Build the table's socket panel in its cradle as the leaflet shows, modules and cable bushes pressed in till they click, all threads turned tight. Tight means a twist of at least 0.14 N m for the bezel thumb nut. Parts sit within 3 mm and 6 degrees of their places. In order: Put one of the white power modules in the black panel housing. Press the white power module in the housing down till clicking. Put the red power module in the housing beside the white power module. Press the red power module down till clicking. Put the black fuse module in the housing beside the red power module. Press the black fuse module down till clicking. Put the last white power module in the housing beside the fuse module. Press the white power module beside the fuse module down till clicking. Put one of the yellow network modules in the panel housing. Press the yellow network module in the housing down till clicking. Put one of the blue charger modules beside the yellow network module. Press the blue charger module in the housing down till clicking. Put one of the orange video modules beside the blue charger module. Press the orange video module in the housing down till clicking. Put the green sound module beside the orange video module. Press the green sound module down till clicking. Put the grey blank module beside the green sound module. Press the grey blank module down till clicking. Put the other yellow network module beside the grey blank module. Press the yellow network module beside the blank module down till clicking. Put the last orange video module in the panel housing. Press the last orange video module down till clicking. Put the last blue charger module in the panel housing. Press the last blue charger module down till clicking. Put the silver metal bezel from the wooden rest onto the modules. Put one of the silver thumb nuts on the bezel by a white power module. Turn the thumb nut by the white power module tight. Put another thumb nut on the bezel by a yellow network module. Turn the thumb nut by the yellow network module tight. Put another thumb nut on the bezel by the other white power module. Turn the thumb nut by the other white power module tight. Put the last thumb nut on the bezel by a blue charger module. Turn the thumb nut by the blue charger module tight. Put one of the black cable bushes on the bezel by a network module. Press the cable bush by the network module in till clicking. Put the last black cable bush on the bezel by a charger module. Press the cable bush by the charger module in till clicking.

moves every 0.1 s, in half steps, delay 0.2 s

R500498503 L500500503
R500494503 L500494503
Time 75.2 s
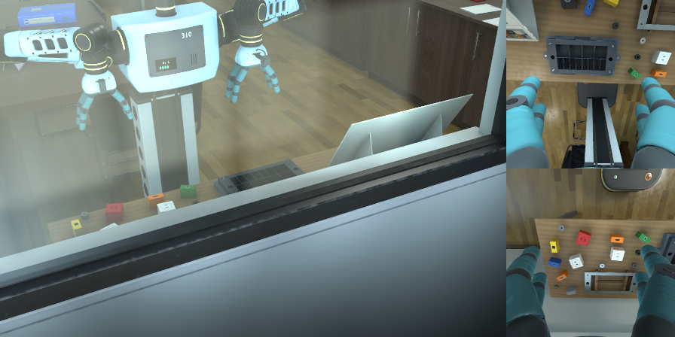C531 R394666613500600500589500545111t519434631i519566631m481566631r481434631e327625647 L495656628500600500411500455112t519566631i519434631m481434631r481566631e523615698

R500484503e501484498 L500484503e498486499
R500468503e501466498 L502468504e500470500
R502452504e501452498 L502452504e498454499
R502438504e504444498 L502440504e497448498
R502436504e504442498 L500438503e497446498
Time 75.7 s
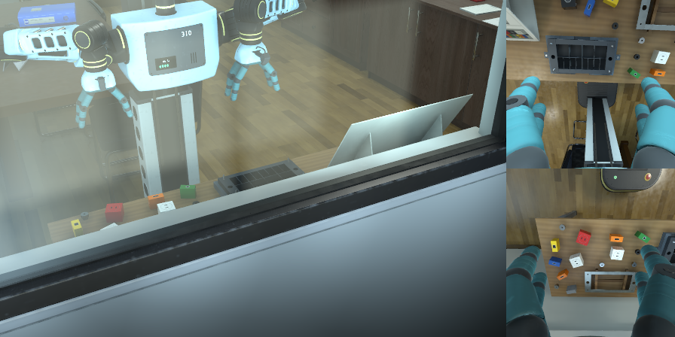C531 R394662613500600500589500545111t519434631i519566631m481566631r481434631e327621647 L495652628500600500411500455112t519566631i519434631m481434631r481566631e523610698

R500440503e504442498 L500440503e497446498
R500446503e501446498 L500446503e498448499
R500446503e501446498 L500446503e498448499
R500446503e501446498 L501446506e498448499
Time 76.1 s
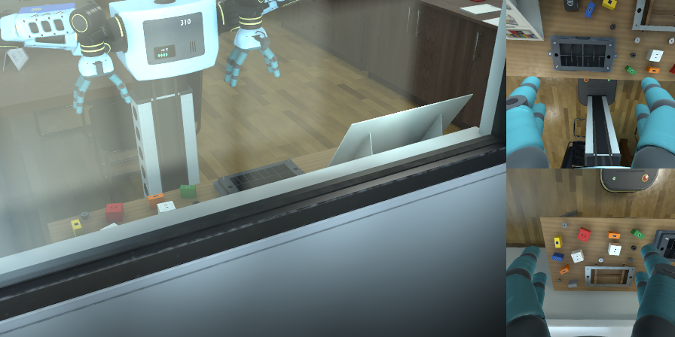C531 R394650613500600500589500545111t519434631i519566631m481566631r481434631e327611647 L495640628500600500411500455112t519566631i519434631m481434631r481566631e522600698

R500448503e501446498 L501448506e498450499
R502448504e503448500 L502448504e498452499
R502450504e501450498 L500452503e500454497
R502460504e501452498 L500460503e502456497
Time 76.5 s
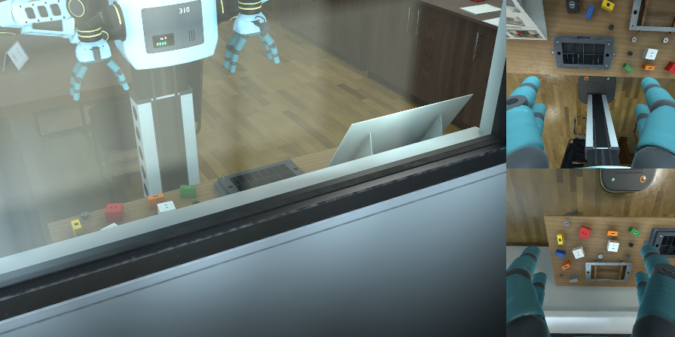C531 R394642613500600500589500545111t519434631i519566631m481566631r481434631e327602647 L495632628500600500411500455112t519566631i519434631m481434631r481566631e522591698

R500474503e498464499 L500474503e503468500
L502488504
hold
hold
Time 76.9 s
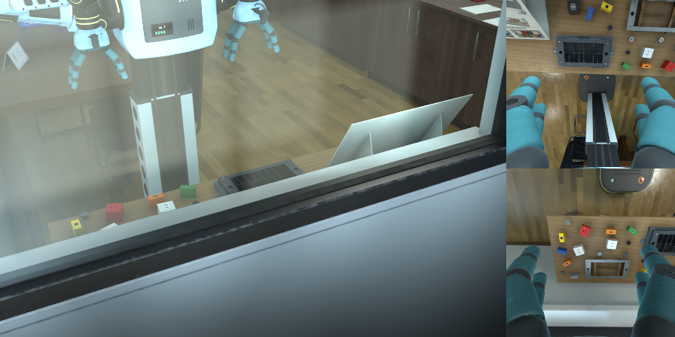C531 R394636613500600500589500545111t519434631i519566631m481566631r481434631e327595647 L495626628500600500411500455112t519566631i519434631m481434631r481566631e523585698

hold
R501502506500498500500 L502500507
R499520512500490500500 L510506523
R495544519500478500500e491532498 L524514544
R493578530500460500500 L542526573
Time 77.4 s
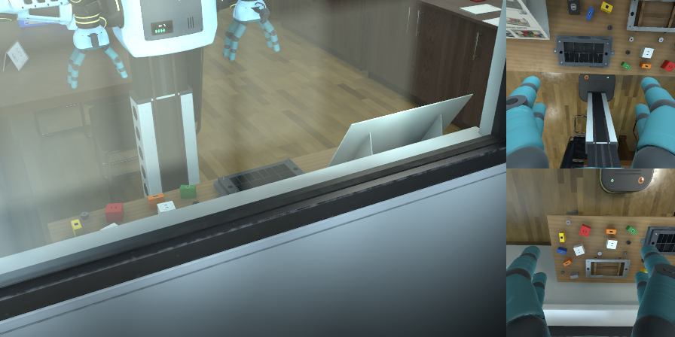C531 R394636613500600500589500545111t519434631i519566631m481566631r481434631e327596647 L495626628500600500411500455112t519566631i519434631m481434631r481566631e524585699

R489606537500446500500 L557534599
R489628544498436499500 L567542617
R486636547498434499500 L571546625
R486634547498434499500 L573548629
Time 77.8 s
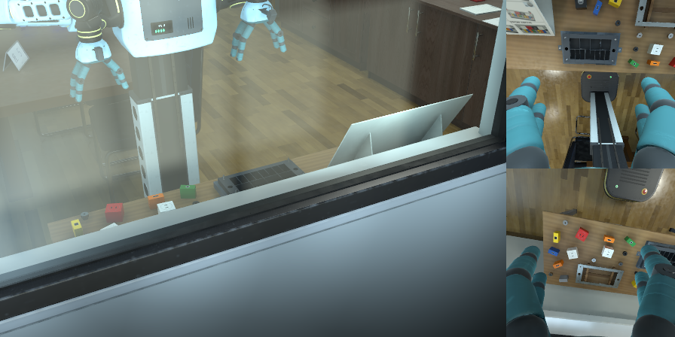C531 R393652617500600500575500566111t519434631i519566631m481566631r481434631e323606649 L502631641500600499411500455112t519566631i519434631m481434631r481566631e536588713

R487624543500438500500 L573548629e553544629
R489598534500450500500 L573548629
R492570527500464500500 L571548627
R495538516498480499500 L571548627
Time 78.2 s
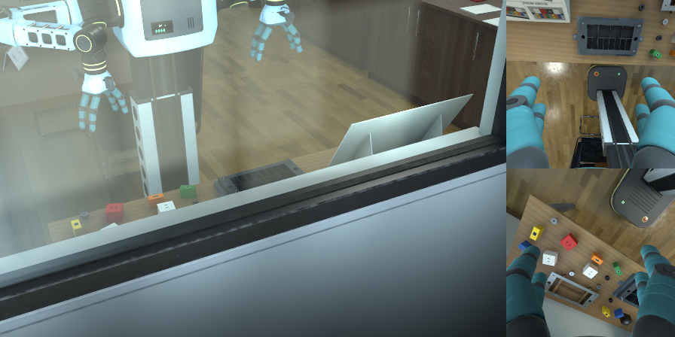C531 R391675625500600500543500590111t519434631i519566631m481566631r481434631e319614652 L515640663500600499411500455112t519566631i519434631m481434631r481566631e547596736

L571548627
L569548623
R499498502499500502500 L562544616
L549534593503500500500
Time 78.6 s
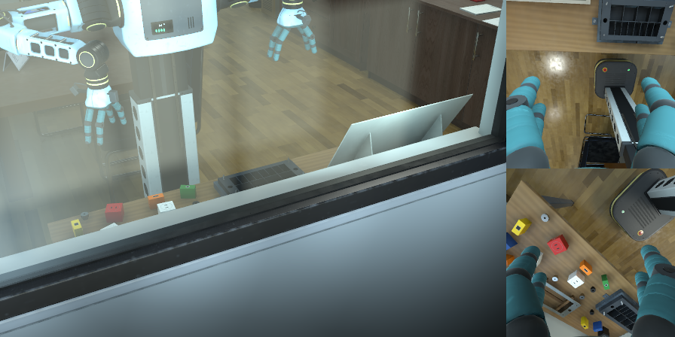C531 R390682627501600500532500595111t519434631i519566631m481566631r481434631e318616653 L528648685500600499411499455112t519566631i519434631m481434631r481566631e548609761

R498500499 L536524568
R498500499 L519514537
L508506516
hold
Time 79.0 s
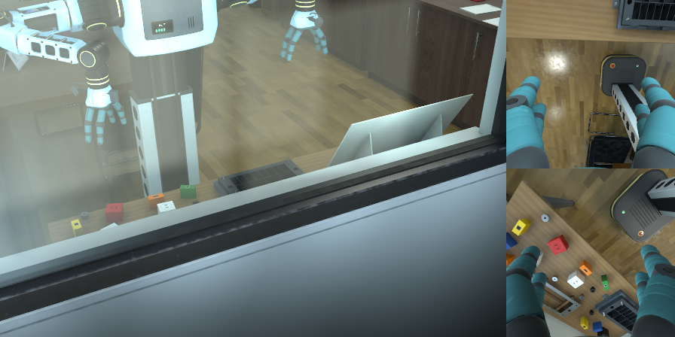C531 R390682627500600500532500595111t519434631i519566631m481566631r481434631e319615653 L537655700499600499411499455112t519566631i519434631m481434631r481566631e543617775

hold
hold
hold
hold
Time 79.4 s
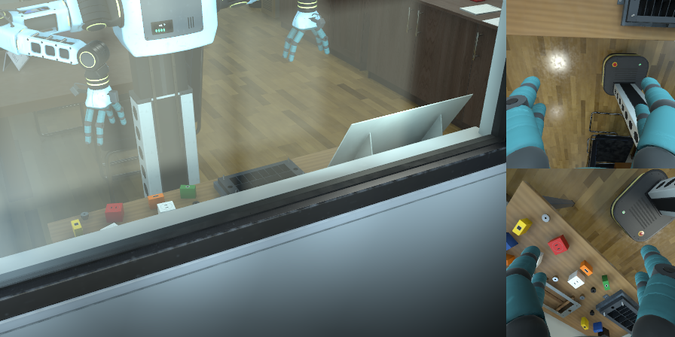C531 R390682627500600500532500595111t519434631i519566631m481566631r481434631e319615653 L537655701500600500411500455112t519566631i519434631m481434631r481566631e543617775

L499498504
R498498503
hold
hold
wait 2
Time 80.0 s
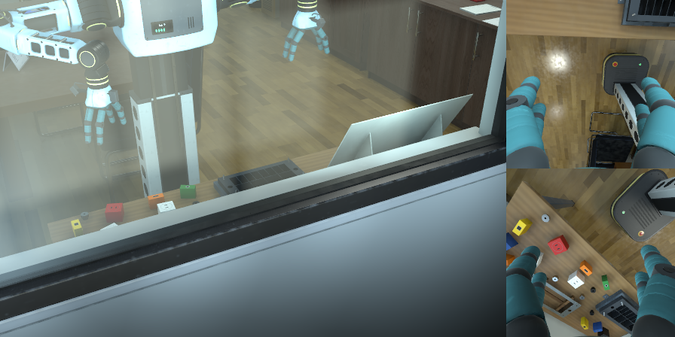C531 R390682627500600500532500595111t519434631i519566631m481566631r481434631e318616653 L537655701500600500411500455112t519566631i519434631m481434631r481566631e542617775

B506501503
B517504508
B529506513
B539509518
B547511522
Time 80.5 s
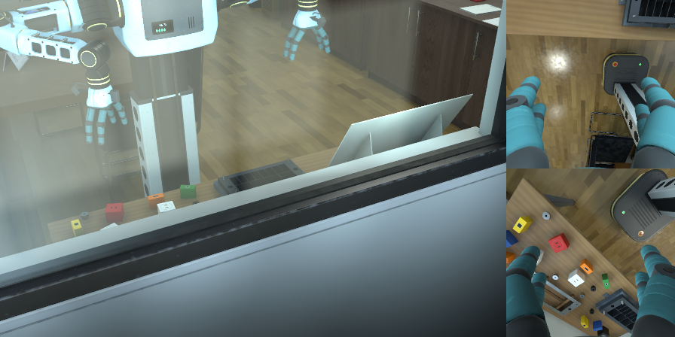C531 R393682624500600499530501595111t519434631i519566631m481566631r481434631e324616646 L540654701500600499411500454112t519566631i519434631m481434631r481566631e546617773

B552512524
B553512525
B552512524
B549511523
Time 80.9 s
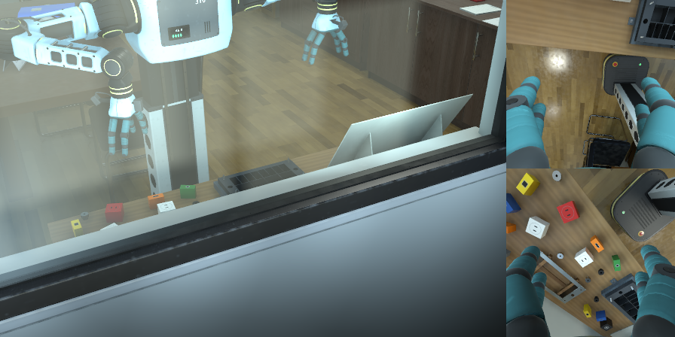C531 R419682603500600500523500597111t519434631i519566631m481566631r481434631e345616622 L559655690500600500415500447112t519566631i519434631m481434631r481566631e557617765

B543509520
B533507516
B522505510
B511503505
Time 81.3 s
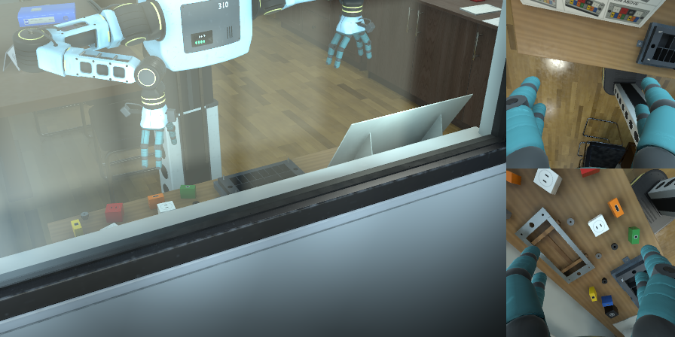C531 R437682589500600500517500598111t519434631i519566631m481566631r481434631e364616604 L573655684500600500418500443112t519566631i519434631m481434631r481566631e567618758

hold
hold
hold
hold
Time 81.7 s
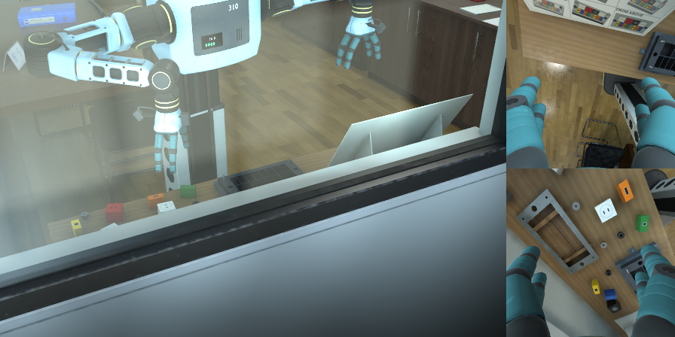C531 R441682587500600499516500599111t519434631i519566631m481566631r481434631e367616601 L575655684500600500419500442112t519566631i519434631m481434631r481566631e568618758

hold
hold
hold
hold
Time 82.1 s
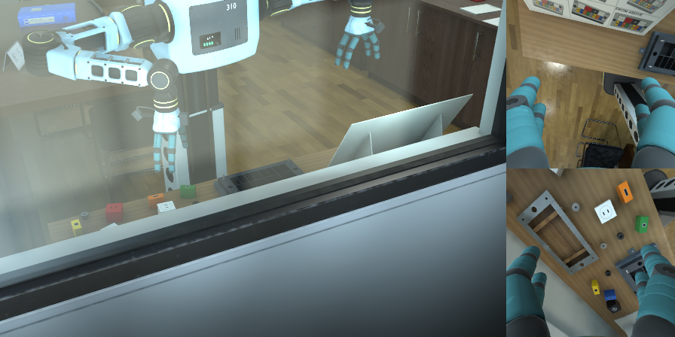C531 R442682587500600500516500599111t519434631i519566631m481566631r481434631e367616601 L576655683500600500419500442112t519566631i519434631m481434631r481566631e569617757

hold
hold
hold
R495520506500472500500t500509500i500491500m500491500r500509500
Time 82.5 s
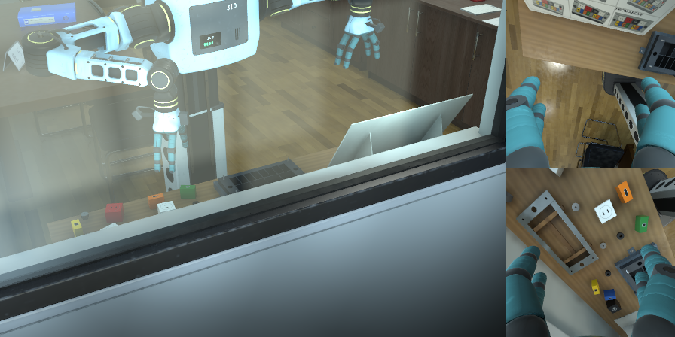C531 R441682587500600500516500599111t519434631i519566631m481566631r481434631e367616601 L575655683500600500419500442112t519566631i519434631m481434631r481566631e568617757

R489540514500444500500t500512500i500488500m500488500r500512500
R483558519500418500500t500511500i500489500m500489500r500511500
R481568521500406500500t500511499i500489499m500490499r500510499
R480572523500398500500t500511500i500489500m500489500r500511500
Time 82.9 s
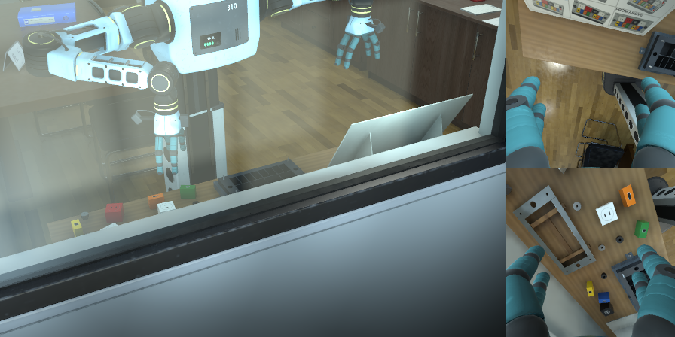C531 R441686588500600500495500600097t519444631i519557632m481557632r481443632e366617601 L575655683500600500419500442112t519566631i519434631m481434631r481566631e568617757

R480574523500396500500t500511500i500489500m500489500r500511500
R480574523500394500500t500505500m500493500r500507500
R480574523500394500500t500516499i500475498m500475498r500525498
R480572523501396498500t500504500i500494500m500494500r500506500e507510498
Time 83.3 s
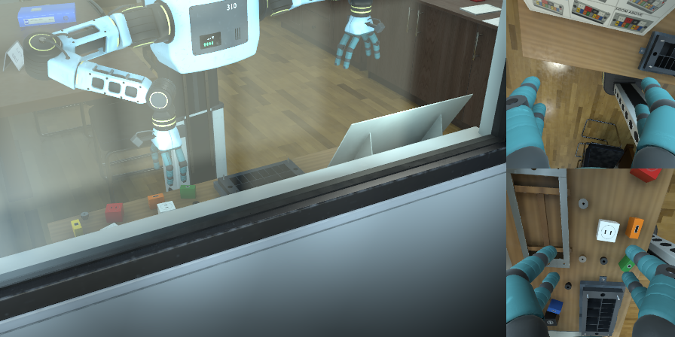C531 R437701592499600500432500573071t519457631i519544631m481544631r481456631e367618601 L575655683500600500419500442112t519566631i519434631m481434631r481566631e568617757

R480572523500396497500t500515498i500477496m500477496r500523496e508512493
R479574521500396497500t500493500i500509500m500509500r500491500
R480572523498398499500t500493500e517512488
R483564519500408500500e513520493
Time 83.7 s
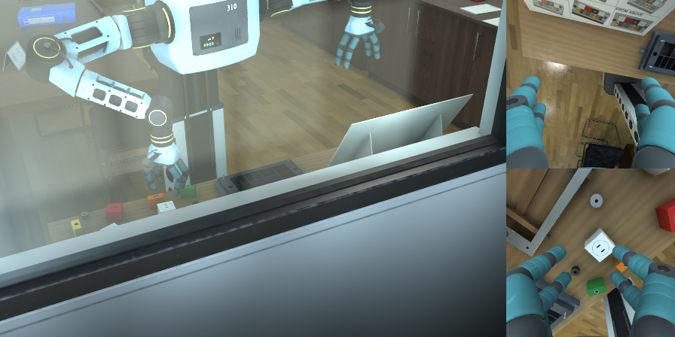C531 R434713595500600500403500525043t519468630i519528630m481528630r481472630e369620599 L575655683500600500419500442112t519566631i519434631m481434631r481566631e569618757

R487554517500422500500e508524496
R489534511500450500500
hold
hold
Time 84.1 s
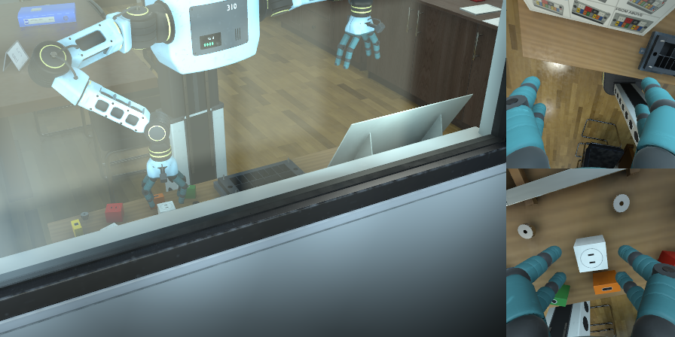C531 R431724598499600500404500471065t519459631i519540631m481541631r481459631e371623597 L575655683500600500419500442112t519566631i519434631m481434631r481566631e568617757

hold
hold
R502510501t500505500i500495500m500495500r500505500
R502520501
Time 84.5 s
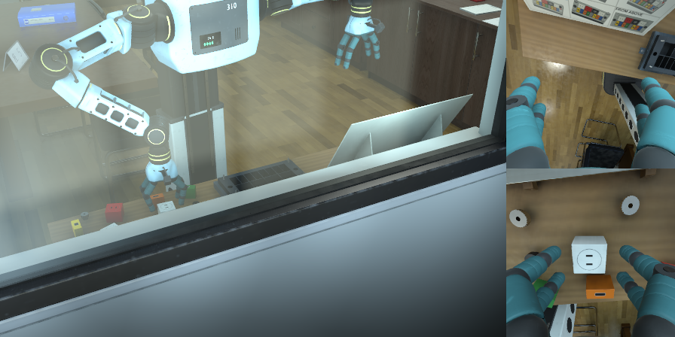C531 R431725599500600500406500465066t519459631i519541631m481541631r481459631e371623598 L575655683500600500419500442112t519566631i519434631m481434631r481566631e568617757

R502526501t500505500i500495500m500495500r500505500
R500522500t500505500i500495500m500495500r500505500
R499514502t500505500i500495500m500495500r500505500
R499506502t500505500i500495500m500495500r500505500
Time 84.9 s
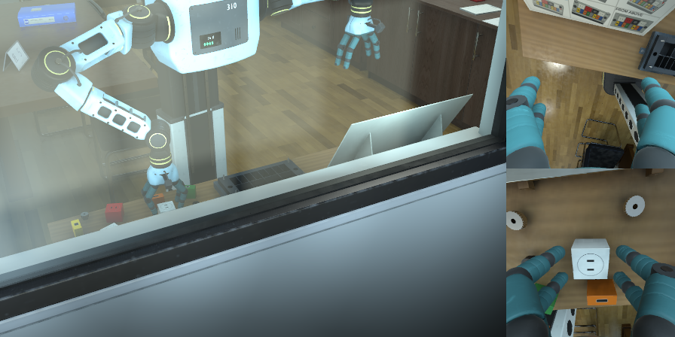C531 R432729599500600500406500466055t519464631i519536631m481536631r481464631e373625596 L575655683500600500419500442112t519566631i519434631m481434631r481566631e568617757

Rt500505500i500495500m500495500r500505500
Rt500505500i500495500m500495500r500505500
Rt500505500i500495500m500495500r500505500
Rt500502500i500495500m500495500r500505500
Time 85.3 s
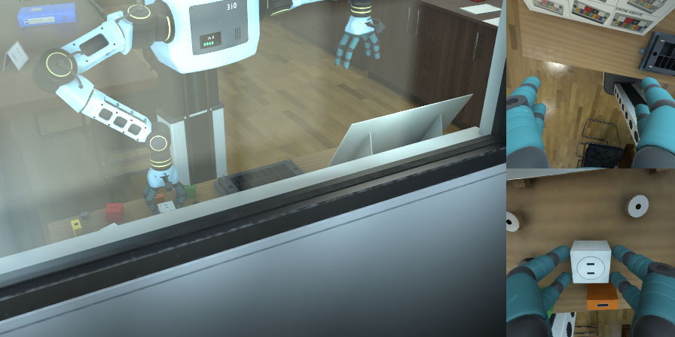C531 R431730599500600500406500466044t519471631i519530631m481531631r481469631e374625596 L575655683500600500419500442112t519566631i519434631m481434631r481566631e568617757

Rt500501500i500499500m500499500r500501500
R499494502t500514496i500478494m500479494r500521494
R502474501t500527490i500460482m500461482r500539482
R508452503501504498500t500535483i500450469m500450469r500550469
R531436516500518500500m500451470r500548470
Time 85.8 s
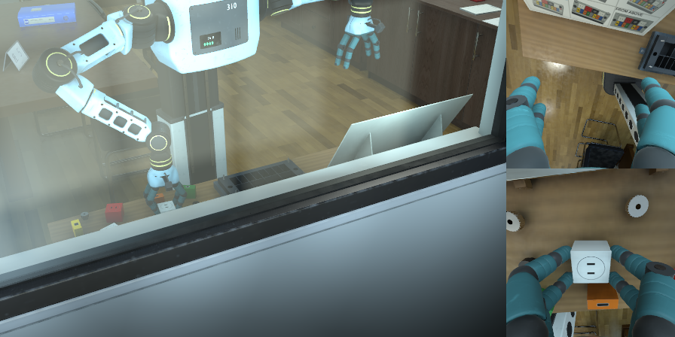C531 R432727599500600500406500466038t519474630i519528631m481528631r481473631e373625596 L575655683500600500419500442112t519566631i519434631m481434631r481566631e568617757

R561434529500534500500
R596448543500550500500t500533485r500547471e569514449
R620468554500560500500i500450469
R635484561500566500500
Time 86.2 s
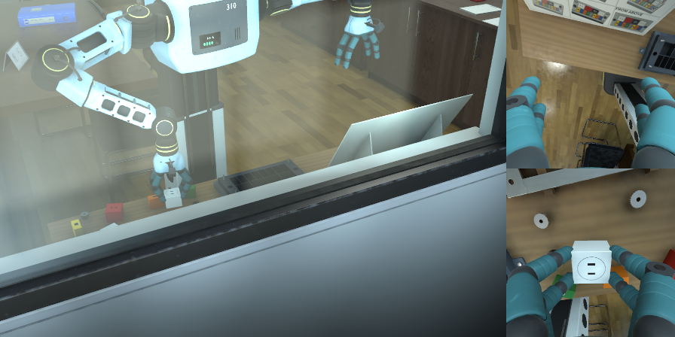C531 R441718603500600500402500483037t519474630i519528631m481528631r481474630e376624594 L575655683500600500419500442112t519566631i519434631m481434631r481566631e568617757

R641492565500568500500
R645494568500570500500
R646496569500572497500e662554483
R646496569500572497500
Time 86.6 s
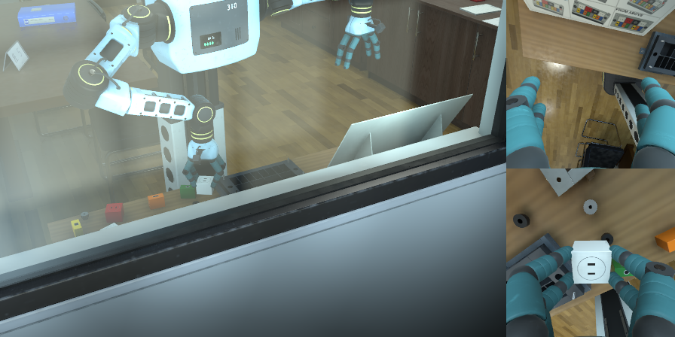C531 R466716613499600500403499523037t519474630i519528631m481528631r481474630e402633583 L576655683500600500419500442112t519566631i519434631m481434631r481566631e568617757

R645496568500570497500
R643496567500570497500
R641496565500570497500
R635498563500568497500
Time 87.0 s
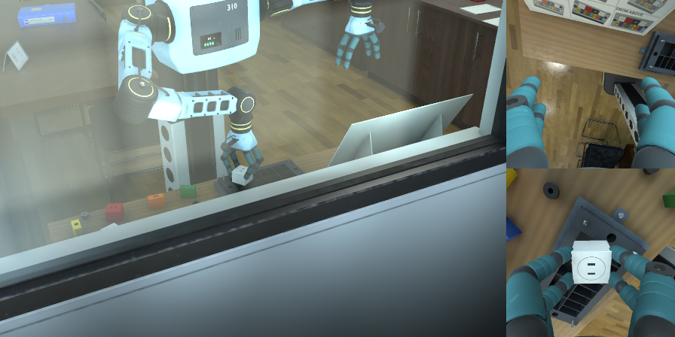C531 R492716625499600500422499562037t519474630i519528631m481528631r481474630e430643585 L576655683500600500419500442112t519566631i519434631m481434631r481566631e568618757

R625500558500562497500
R596506546500548497500
R567510531500532497500
R535510514500516497500
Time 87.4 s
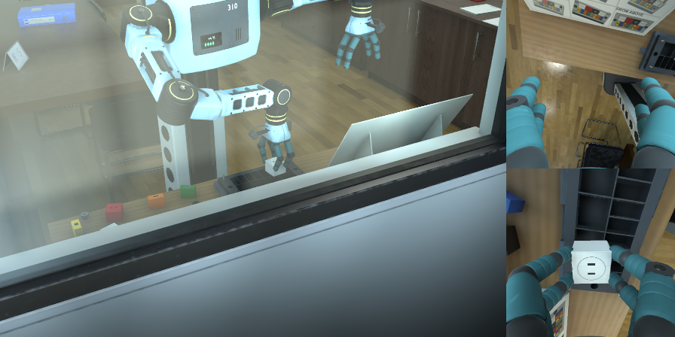C531 R515716635499600500451499587037t519474630i519528631m481528631r481474630e450649597 L576655683500600500419500442112t519566631i519434631m481434631r481566631e568618757

R513506503
R501502498500502497500
hold
hold
